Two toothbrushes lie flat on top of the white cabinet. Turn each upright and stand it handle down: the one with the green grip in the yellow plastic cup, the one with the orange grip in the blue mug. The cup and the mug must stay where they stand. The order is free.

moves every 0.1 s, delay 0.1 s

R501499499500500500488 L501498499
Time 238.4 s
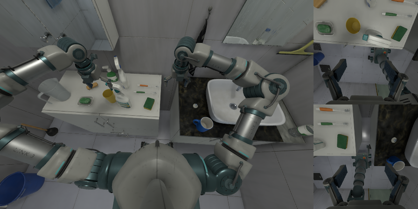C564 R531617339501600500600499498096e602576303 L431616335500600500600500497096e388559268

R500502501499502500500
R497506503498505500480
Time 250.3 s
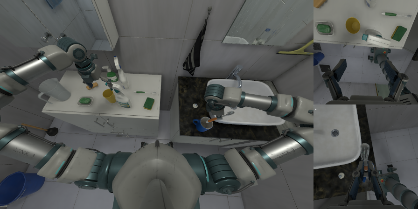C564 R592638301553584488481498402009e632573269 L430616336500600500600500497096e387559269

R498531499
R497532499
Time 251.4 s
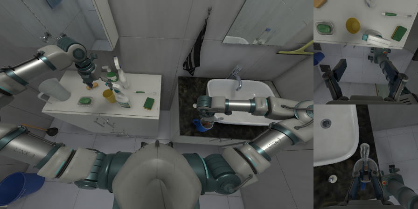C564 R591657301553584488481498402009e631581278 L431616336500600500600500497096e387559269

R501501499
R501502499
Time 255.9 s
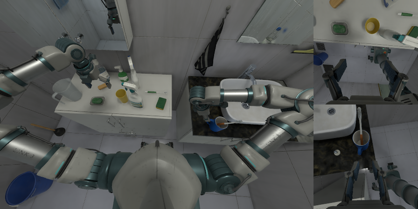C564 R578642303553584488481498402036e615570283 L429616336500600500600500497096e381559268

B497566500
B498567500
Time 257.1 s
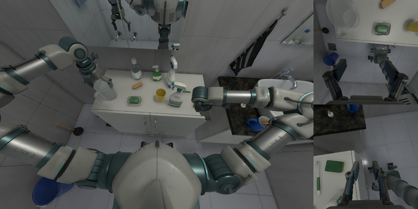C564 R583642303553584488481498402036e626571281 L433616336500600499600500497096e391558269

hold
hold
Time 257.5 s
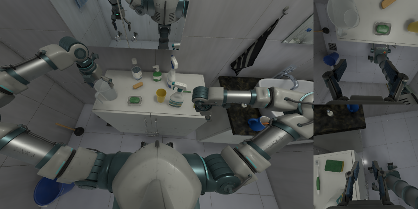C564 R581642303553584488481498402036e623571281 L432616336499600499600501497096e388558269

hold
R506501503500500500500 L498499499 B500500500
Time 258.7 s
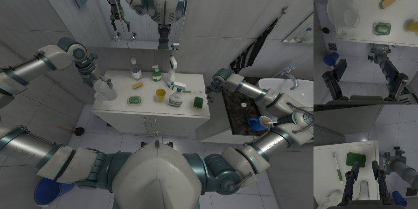C564 R594656342509600497488498401036e634592279 L431616336499600500600501497096e387558268

R495519551504497519500
R494521548504497519500e485517527
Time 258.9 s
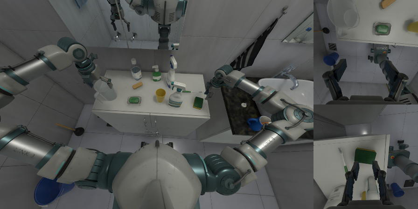C564 R594660354495600498490498401036e632596284 L431616336499600500600501497096e387558268

R493523545504498518500
R491524538504499514500
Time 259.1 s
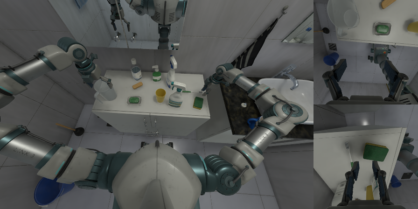C564 R593664362484599499492498400036e630598287 L431616336499600500600501497096e387558268

R490525531503499511500
R490524521502499507500
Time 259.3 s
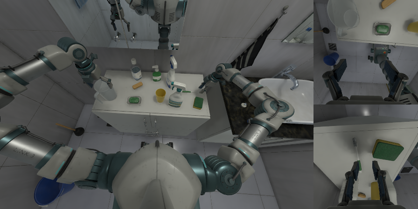C564 R591671372471596501493499400036e625605295 L431616335499600500600501497096e387558268

R490523512502500504500
R491517504
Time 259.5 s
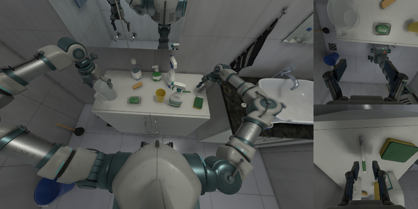C564 R589677376467594501494499400036e622609298 L431616335499600500600501497096e387558268

R494510499
R496505497
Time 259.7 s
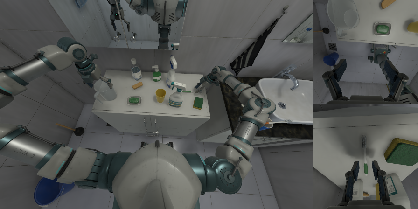C564 R588680377466594502494500400036e622610298 L431616335499600500600500497096e387558268

hold
hold
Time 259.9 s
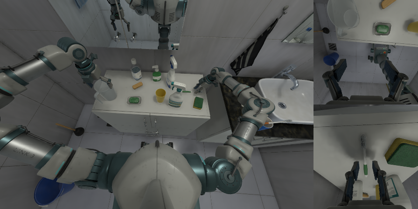C564 R587681376466594502494500400036e622610298 L431616335499600500600500497096e387559268

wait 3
R500497499
hold
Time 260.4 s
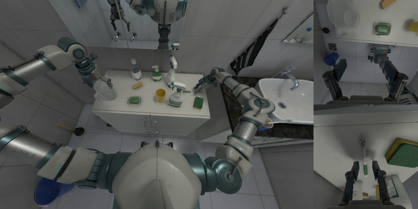C564 R587681376466594502494500400036e622610298 L431616335500600500600500497096e387559268

hold
hold
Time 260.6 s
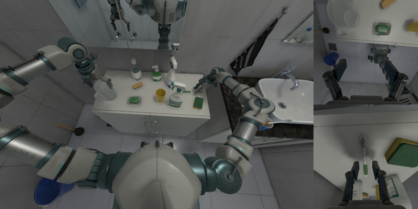C564 R587681376466594502494500400036e622610298 L431616335500600499600500497096e387559268

R500504500
R501510501500499500500
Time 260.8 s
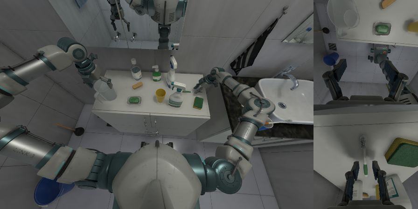C564 R587682377466594502494500400036e622610298 L431616335500600500600500497096e387559268

R501513501
R501512500
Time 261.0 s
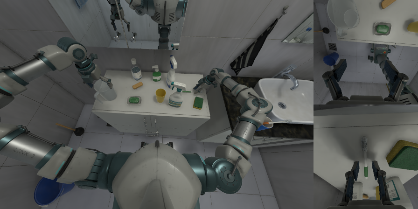C564 R588685377466594502495500400036e621612299 L431616335500600500600500497096e387558268

R500508499500500500500
R500505499
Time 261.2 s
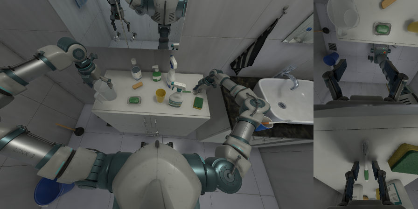C564 R588687377466594502495500400036e621613299 L431616335500600499600500497096e387558268

hold
hold
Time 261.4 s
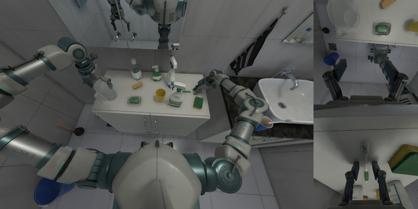C564 R588688378466594502495500400036e621614300 L431616336500600500600500497096e387559268

hold
hold
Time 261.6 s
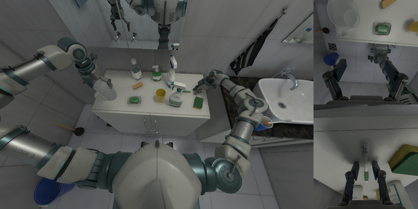C564 R588688378466594502495500400036e621614300 L431616336500600500600500497096e387559268

R500500499500500500490
R500499499500500500490
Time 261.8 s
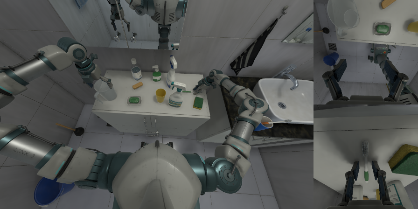C564 R588688378466594502495500400036e621614300 L431616336500600500600500497096e387559268

R500498499500500500490
R500499498500500500473
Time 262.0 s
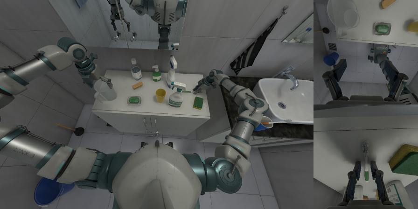C564 R588687378466594502495500400026e621614300 L431616336500600499600500497096e387559268

hold
hold
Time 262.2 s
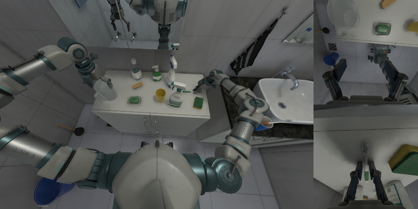C564 R588687377466594502495500400008e621614300 L431616335500600499600500497096e387558268

hold
R500498499
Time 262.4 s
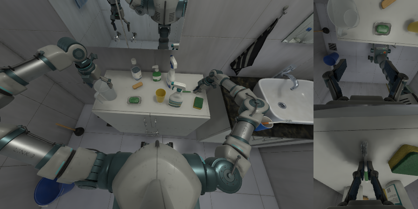C564 R588688377466594502495500400008e621614300 L431616335500600500600500497096e387559268

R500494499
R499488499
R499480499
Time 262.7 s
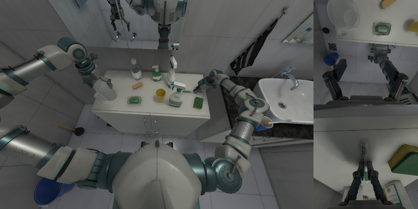C564 R588686377466594502495500400008e621613299 L431616335499600499600500497096e387558268

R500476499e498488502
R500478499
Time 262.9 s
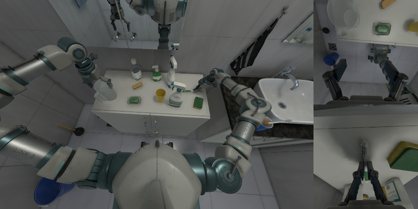C564 R588682377466594502495500400008e621610299 L431616335499600499600500497096e387558268

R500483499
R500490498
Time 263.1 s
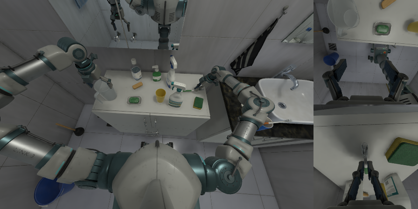C564 R588678378466594502495500400008e622608299 L431616335500600500600500497096e387559268

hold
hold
